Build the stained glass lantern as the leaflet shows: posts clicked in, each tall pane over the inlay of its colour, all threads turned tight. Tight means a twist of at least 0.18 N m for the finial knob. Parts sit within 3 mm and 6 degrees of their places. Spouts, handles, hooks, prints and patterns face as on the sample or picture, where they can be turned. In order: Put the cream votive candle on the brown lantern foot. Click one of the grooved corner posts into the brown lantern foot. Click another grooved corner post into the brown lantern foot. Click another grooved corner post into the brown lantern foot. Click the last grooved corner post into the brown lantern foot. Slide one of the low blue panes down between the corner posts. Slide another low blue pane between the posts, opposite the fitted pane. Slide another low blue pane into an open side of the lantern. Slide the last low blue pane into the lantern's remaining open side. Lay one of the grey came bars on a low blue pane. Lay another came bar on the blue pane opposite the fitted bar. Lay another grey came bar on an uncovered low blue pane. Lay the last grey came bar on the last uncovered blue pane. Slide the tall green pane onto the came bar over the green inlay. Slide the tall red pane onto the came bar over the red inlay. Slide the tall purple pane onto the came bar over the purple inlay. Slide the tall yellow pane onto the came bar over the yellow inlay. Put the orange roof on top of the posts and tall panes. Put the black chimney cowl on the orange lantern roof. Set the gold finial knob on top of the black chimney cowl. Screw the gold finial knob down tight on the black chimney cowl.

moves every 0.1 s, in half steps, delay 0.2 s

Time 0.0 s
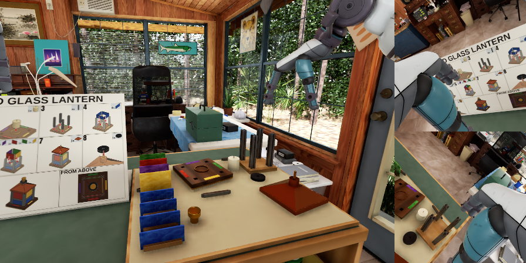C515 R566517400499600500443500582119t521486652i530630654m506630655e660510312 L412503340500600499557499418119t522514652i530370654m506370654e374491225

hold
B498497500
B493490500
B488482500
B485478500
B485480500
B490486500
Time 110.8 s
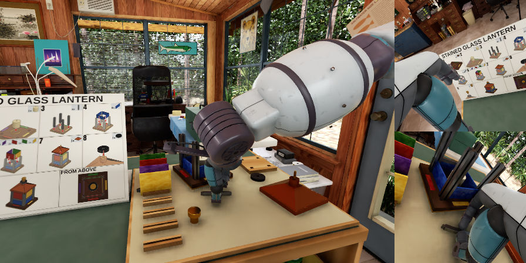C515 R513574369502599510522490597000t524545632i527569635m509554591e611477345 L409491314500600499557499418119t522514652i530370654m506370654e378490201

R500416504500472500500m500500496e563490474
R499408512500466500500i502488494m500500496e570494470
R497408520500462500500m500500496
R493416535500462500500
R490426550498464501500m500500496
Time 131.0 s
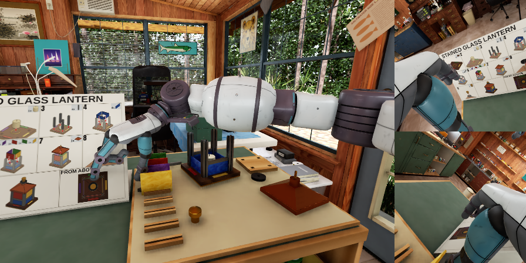C515 R451558367469594487425467442059t522503653i521612655m509554593e589520357 L409491314500600499557499418119t522514652i530370654m506370654e378490202

R488514495
R495510494
R499510494
R503508496
R507504501
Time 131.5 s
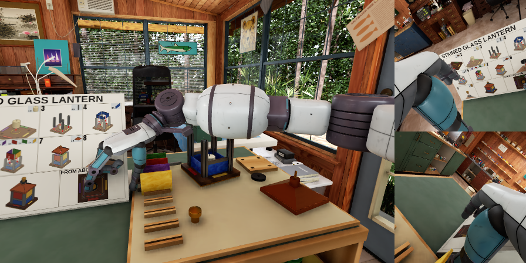C515 R447564365469594488425468442059t522503653i521612655m509554593e587522357 L409491314500600499557499418119t522514652i530370654m506370654e378490202

R513504504
R523504509
R528502510
R530502509t501496500
R530502509
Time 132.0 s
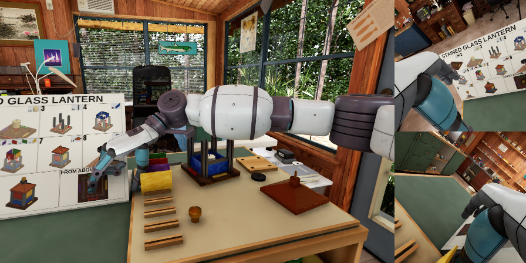C515 R450565366469594488425468442056t521507653i521612655m509554593e589523357 L409491314500600499557499418119t522514652i530370654m506370654e378490202

R528502510t501495500
R527504508t502495500
R529504508
R530504509t502495500e523488497
R528504510t502494500e519482497
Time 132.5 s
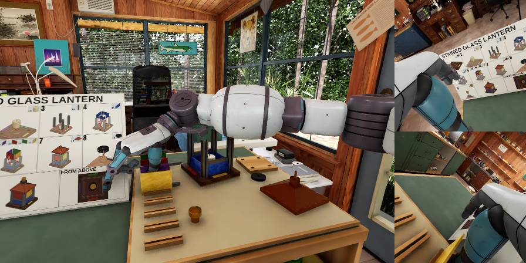C515 R457565368469594488425468442057t521506653i521612655m509554593e596523356 L409491314500600499557499418119t522514652i530370654m506370654e378490202

R528504510
R528502510t502493499
R515488508
R500468504t502494499
R494450501t500500499
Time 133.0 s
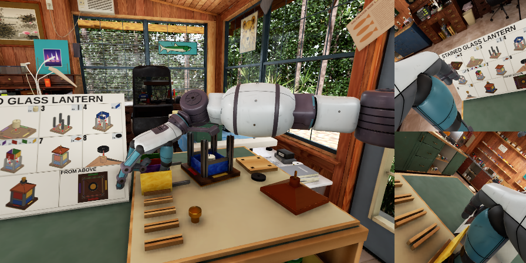C515 R465565370469594488425468442058t521504654i521612655m509554593e602520355 L409491314500600499557499418119t522514652i530370654m506370654e378490201

R497444499t499503500
R500448500t499504500
R500462500t499503501
R500480500
hold
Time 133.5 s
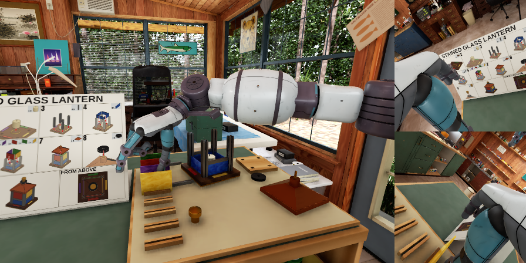C515 R465553370469594488425468442061t522502653i521612655m509554593e602515355 L409491314500600499557499418119t522514652i530370654m506370654e378490201

hold
R500500500
R500498500t500501500i500498500
R502486499499504498500t500504500i500494500
R503474501501512497500t500508500i500491499
R505474502501522497500t500509497i501489493
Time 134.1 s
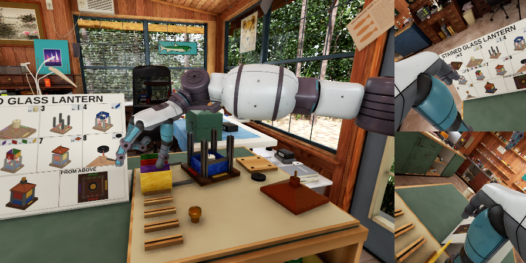C515 R465550371469594488425468442059t522504653i521612654m509554593e601514355 L409491314500600499557499418119t522514652i530370654m506370654e378490201

R510480502501530497500t501511490i502490487
R513488504501534497500t502511485i503491483
R515496508501536497500t502509483i502491487
R515502508500536496500t501507488i502491493e541482488
R515502508500536496500t500508494i501490498
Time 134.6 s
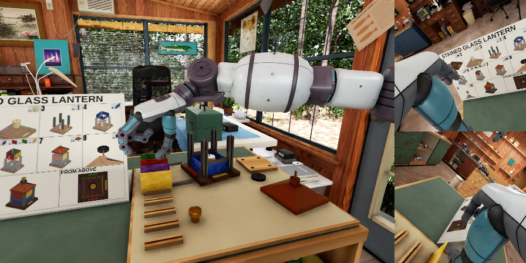C515 R467545371470595495413471459036t523519645i524595642m509554593e609507353 L409491314500600499557499418119t522514652i530370654m506370654e378490201

R515504508500534496500t500509498i501490500
R515504508501534497500t500509499i501495500
R516506505500536496500t500506500i500495500
R516506505498536496500t500506500
R515508508498536496500t500496500
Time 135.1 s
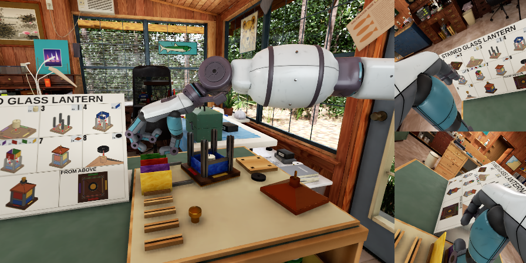C515 R471546374474597503404475491016t524531633i526581635m509554593e618501349 L409491314500600499557499418119t522514652i530370654m506370654e378490202

R514510509498536496500t501501499i501494498m500500498
R513508507498534496500t500499500i500499500m500500501
R512508505498534496500t500503500i500501500m500500501
R513508507498536496500t499500500i500502501e500486496
R513508507498536496500t500504499i500496499m500500498e499492498
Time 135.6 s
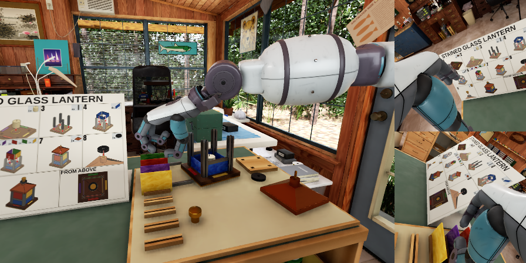C515 R475549376480597509405478524010t525534633i527576634m509554592e622492346 L409491314500600499557499418119t522514652i530370654m506370654e378490202

R514510509498536496500t500501500i500501500m499500500
R514508509498536496500i500500499m499500500
R513510507496536497500t500501501i500503501m500500501
R513508507496536497500
R514508509498536496500
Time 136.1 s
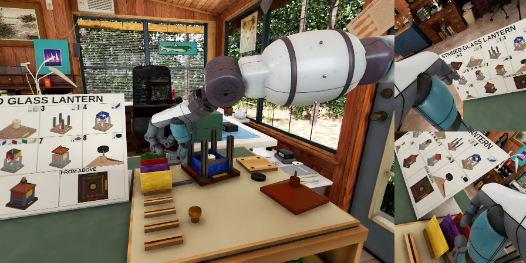C515 R479551378485598512416481551008t524537633i526577635m508554592e622488345 L409491314500600499557499418119t522514652i530370654m506370654e378490202

R514510509498536496500
R513512507496534497500e480496506
R513512507496534497500e479498507
R513512507496536497500
R511510508497536499500
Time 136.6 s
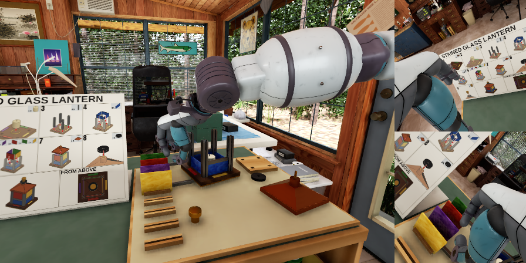C515 R483554380492599512440485579008t524538634i527579635m508554593e618486346 L409491314500600499557499418119t522514652i530370654m506370654e378490202

R510512506497536499500
R509516504495534498500
R505524504496526497500
R504534503499518498500
R501540502
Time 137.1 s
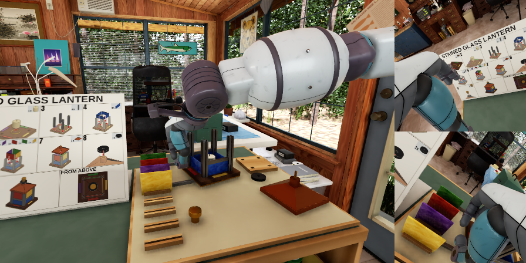C515 R487557382496599510470489595008t524538634i527579635m508554593e611485348 L409491314500600499557499418119t522514652i530370654m506370654e378490202

R500538500500502500500e493520508
R500522500
R502508499
hold
hold
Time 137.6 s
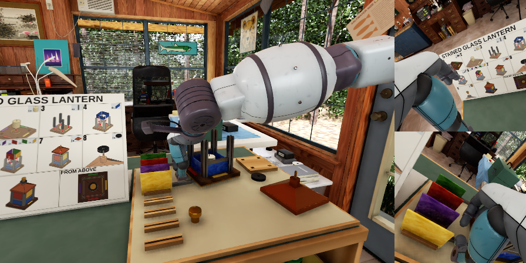C515 R487566383497600510477490597008t524538634i527579635m508554593e607487349 L409491314500600499557499418119t522514652i530370654m506370654e378490202

R500510500
R499522503
R499530503
R500530500
R502526499
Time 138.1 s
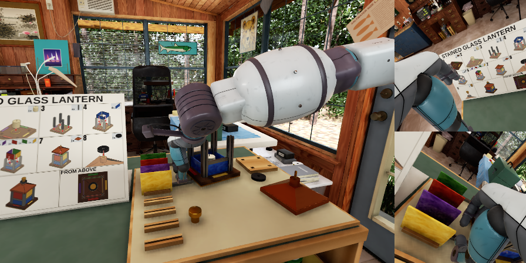C515 R487568383497599510477490597008t524538634i527579635m508554593e607488350 L409491314500600499557499418119t522514652i530370654m506370654e378490202

R500520500t500502500i500498500
R500512500t500506500i500495500
R500506500
R500502500i500495500
R500502500t500502500i501495500
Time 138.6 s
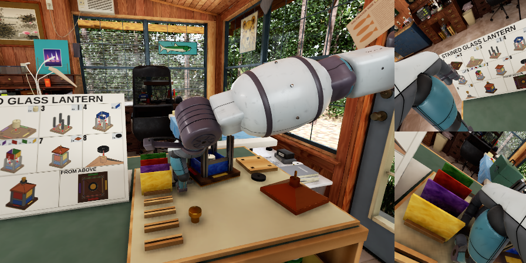C515 R487574383497599510477490597005t524540634i527577635m508554593e606490351 L409491314500600499557499418119t522514652i530370654m506370654e378490202

Rt500502500i501495500
Rt500503500i501495500
Rt500500499i500495500
Rt500503498i500496498m500500499
R500500500t501508495i501493495m500500496
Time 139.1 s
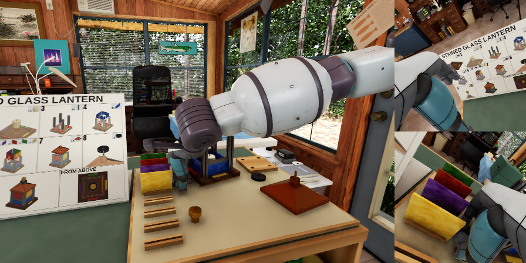C515 R487575383497599510477490597000t524544634i527570636m508554593e606491351 L409491314500600499557499418119t522514652i530370654m506370654e378490202

R500482500t502513494i502490493
R500460500m500500496
R500446500t502513494i502489494m500500496
R500444500m500500496e510482493
R500442500m500500496e510484493
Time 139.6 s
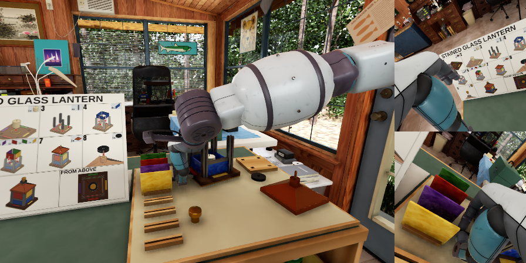C515 R487569383497599510477490597000t524545633i527568635m509554588e607489350 L409491315500600499557499418119t522514652i530370654m506370654e378490202

R500446500499498498500m500500496
R500454500499486498500
R500466500500474500500m500500496
R504474503501468502500
R504476503498466501500
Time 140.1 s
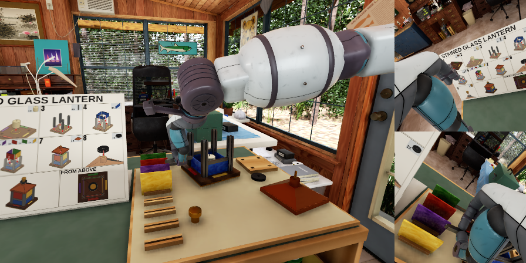C515 R487556383498600509473490596000t524545633i527568635m509554583e610484348 L409491314500600499557499418119t522514652i530370654m506370654e378490202

R502478504498464501500m500501498
R502478504500464500500
R503478505500462500500e537518492
R505478506498462501500
R508480507498464501500
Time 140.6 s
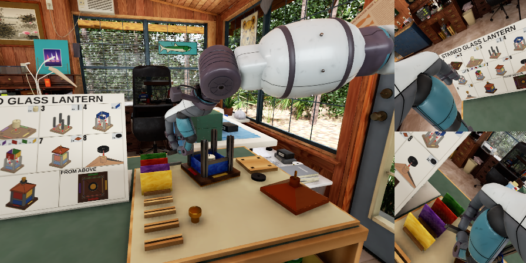C515 R487549383495600508441490580000t524545633i527568635m509555579e620485345 L409491314500600499557499418119t522514652i530370654m506370654e378490202

R506478508499464503500
R506480508499464503500
R508482511498464501500
R509484513498464501500
R510486515498464501500
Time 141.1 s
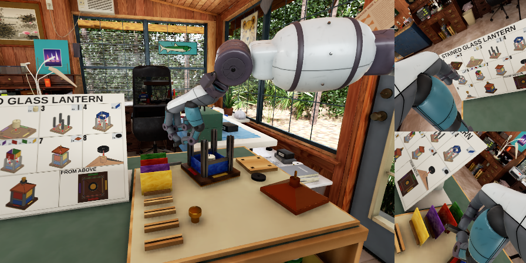C515 R489543385491599505417490555000t524545633i527568635m509556578e627488343 L409491314500600499557499418119t522514652i530370654m506370654e378490202

R513488516500464500500
R513488516500464500500
R514492518500464500500
R515494519500462500500
R515496519500462500500
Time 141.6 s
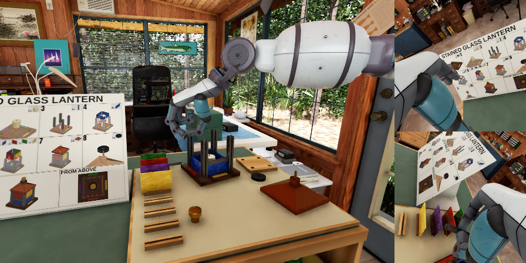C515 R492539389490599502404490524000t524545633i527568635m509556578e629492343 L409491314500600499557499418119t522514652i530370654m506370654e378490202

R512496519497464499500e480520513
R512496519499464498500e476522515
R514498518500464500500e475514513
R514500518500464500500e472508512
R513504516499466498500e469514514
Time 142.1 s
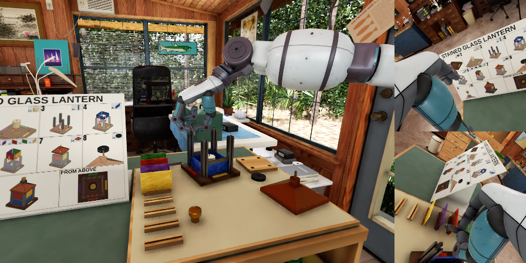C515 R496538394489599498401489490000t524545633i527568635m509556578e624498346 L409491315500600499557499418119t522514652i530370654m506370654e378491202

R507506514499472498500e471514513
R505512509500480500500e478506509
R502510504500490500500
hold
hold
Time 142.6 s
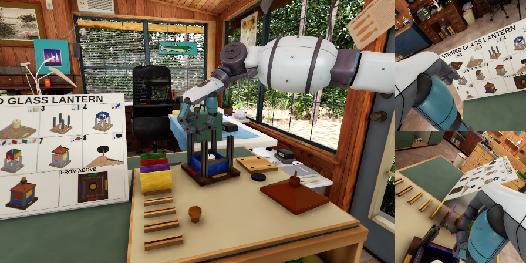C515 R499540397490599496407489465000t524545633i527568635m509556578e618500349 L409491315500600499557499418119t522514652i530370654m506370654e378490202

hold
R504502498503502501500
R504504495504502503500
R505504493504502503500
R504504495504500503500
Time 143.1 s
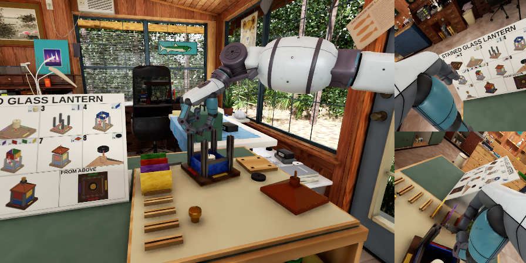C515 R499540397489599497407489465000t524545633i527568635m509556578e618501349 L409491314500600499557499418119t522514652i530370654m506370654e378491202

R501504497
R499506498
R500508500
R500512500
R500512500
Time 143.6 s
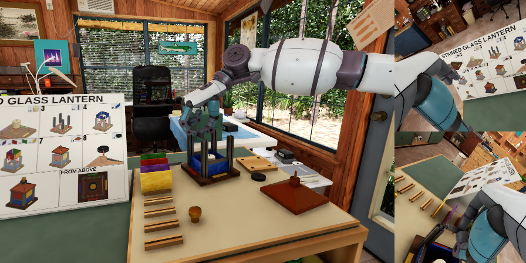C515 R499541396488599499407488465000t524545633i527568635m509556578e621501349 L409491314500600499557499418119t522514652i530370654m506370654e378491202

R500510500
R500508500
hold
R500500500
hold
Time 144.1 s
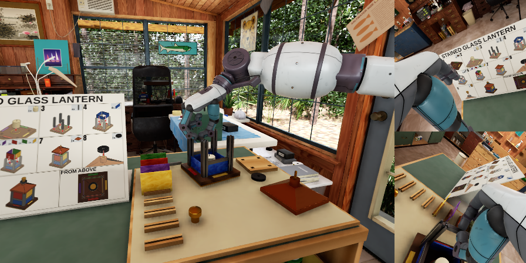C515 R499544396488599499407488465000t524545633i527568635m509556578e621502349 L409491314500600499557499418119t522514652i530370654m506370654e378491202

R500502500
R500518500
R500534500
R500548500501502497500
R500552500
R500548500501500497500
R500540500501500497500
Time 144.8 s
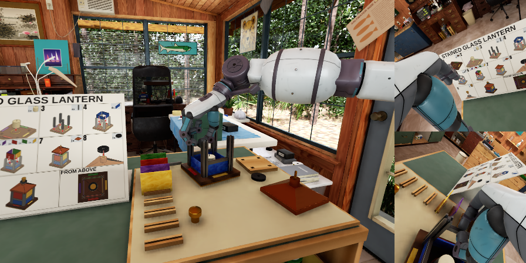C515 R499551396489599499407489465000t524545633i527568635m509556578e621504349 L409491314500600499557499418119t522514652i530370654m506370654e378491202

R500532500503500496500
R500524500t502509496i502491495
Rt501503499i501497499
R500502500t500499500i500501500
hold
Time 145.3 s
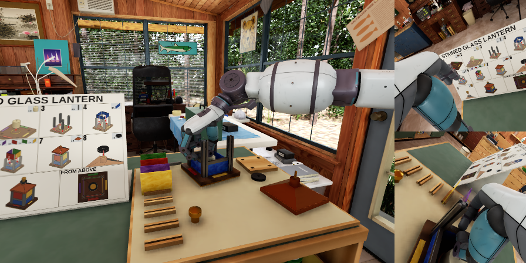C515 R499561396491600500407492465000t524545633i527568635m509556578e621506349 L409491314500600499557499418119t522514652i530370654m506370654e378491202

Rt500499500
Rt500499500i500501500
Rt500496500i499503500
Rt500495500i499504500
hold
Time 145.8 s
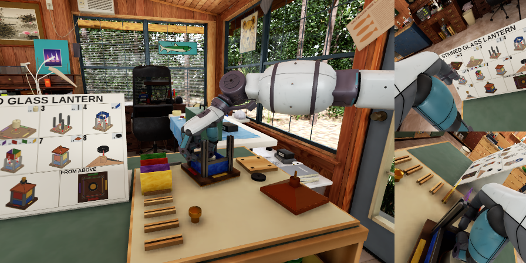C515 R499561396491600500407492465000t524543633i527570636m509556578e621506349 L409491314500600499557499418119t522514652i530370654m506370654e378491202

Rt500497500i500501500
Rt500498500
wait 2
Rt500499501
hold
R500496500
R500478500
R500458500t500498501i499503500m500499503
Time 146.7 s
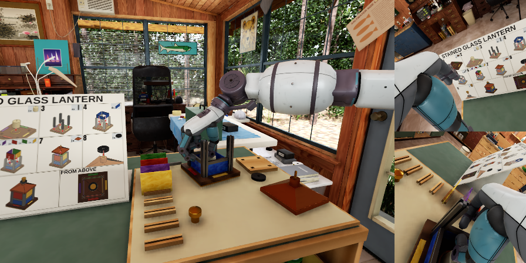C515 R499561396491600500407492465005t524539632i527573636m509556578e621506349 L409491314500600499557499418119t522514652i530370654m506370654e378491202

R500440500t500498500i499506499m500500507e496484500
R498436501500504500500t500499500i499505500m500501508e497486499
R496446505499516498500m500500508
R490460507497528499500i500501500m500500507
R484472513498534501500m500499506
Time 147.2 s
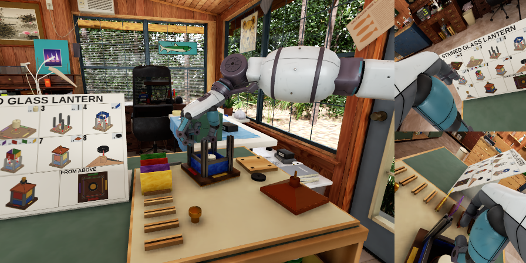C515 R499548396491600501406492468009t524537633i526578635m509556586e621503349 L409491314500600499557499418119t522514652i530370654m506370654e378490202

R483476516501536502500
R482480516501536502500
R478482518501536502500
R477486521500536500500
R476488519500536500500
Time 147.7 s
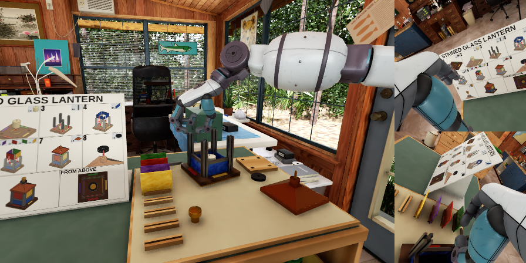C515 R495540400492600502400492500009t524537633i526579635m509554593e622497347 L409491314500600499557499418119t522514652i530370654m506370654e378491202

R476488519501536502500
R477488521501534502500
R477492521501534502500
R475494522503536501500e478474500
R475496522502536499500e476478501
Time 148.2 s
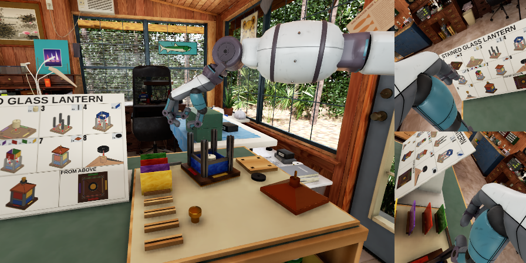C515 R489537406492600503406491533009t524537633i526579635m509554593e619490347 L409491314500600499557499418119t522514652i530370654m506370654e378491202

R475500522500536500500e471474501
R475506522501536502500
R477512521503536501500
R480520517502536499500
R482524514502536499500
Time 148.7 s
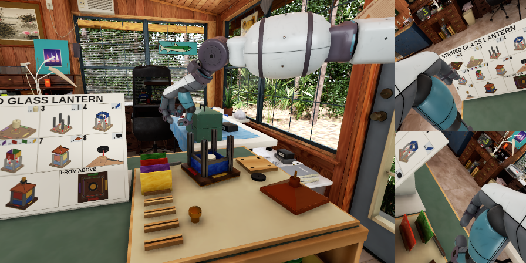C515 R482537412493600506422491562009t524537633i526579635m509554593e612483347 L409491314500600499557499418119t522514652i530370654m506370654e378490202

R486528512503536501500
R489532508501534502500
R492534506500534500500
R494534505502536499500
R495532503502536499500
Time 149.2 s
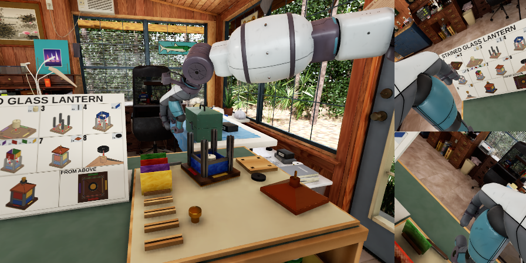C515 R478544416495600507447491584009t524537633i526579635m509554593e603478347 L409491314500600499557499418119t522514652i530370654m506370654e378490202

R496534502502534499500
R498538501502530499500
R498542501500522500500e477514508
R497546499500512500500
R500550500
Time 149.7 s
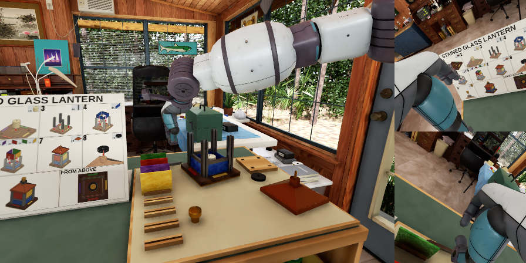C515 R478554417497600509475490596009t524537633i526579635m509554593e593476348 L409491314500600499557499418119t522514652i530370654m506370654e378490202

R500546500
R502538499
R502522499
hold
hold
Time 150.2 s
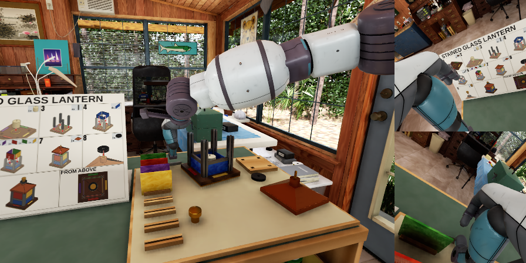C515 R477566417498600509479490597009t524537633i526579635m509554593e590481350 L409491314500600499557499418119t522514652i530370654m506370654e378490202

R500500500
R500508500500504500500
R503518501500508500500
R503530501500508500500
R500534500
R500530500
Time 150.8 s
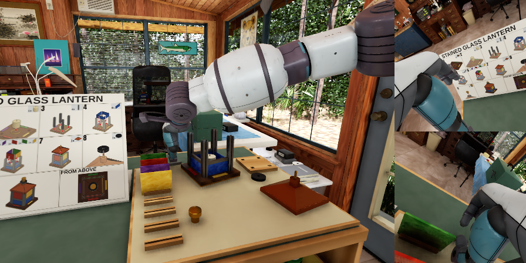C515 R478568417498600510482490598009t524537633i526579635m509554593e589482351 L409491314500600499557499418119t522514652i530370654m506370654e378490202

R500520500t500502500i500498500
R499510498t500505500i500495500
R499504498
R500502500i500495500
R500504500t500502500i500495500
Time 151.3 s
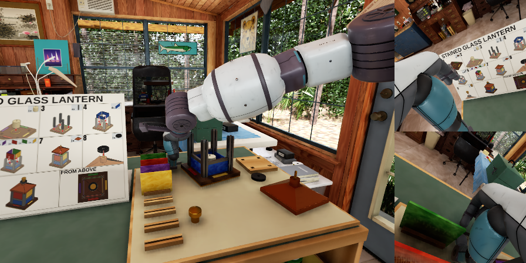C515 R478574417498600510483490598005t524540633i526576635m509554593e588484352 L409491314500600499557499418119t522514652i530370654m506370654e378490202

Rt500502500i500495500
Rt500503500i500495500
Rt500504500i500495500
Rt501500500i500499500
R501498502t501503498i501496497m500500499
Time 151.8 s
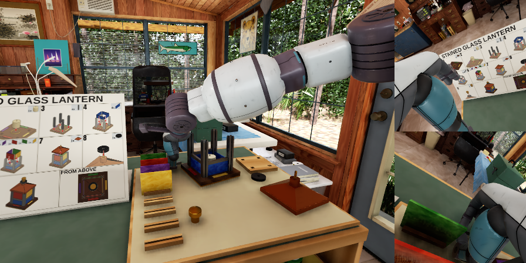C515 R478575417498600510483490598000t524543633i527570636m509554593e587484352 L409491314500600499557499418119t522514652i530370654m506370654e378490202

R501480502t502508495i502492494m500499496
R500460500t501513494i502488493
R499446498i502489494m500500496
R499444498i502488494m500500496
R500444500m500500496
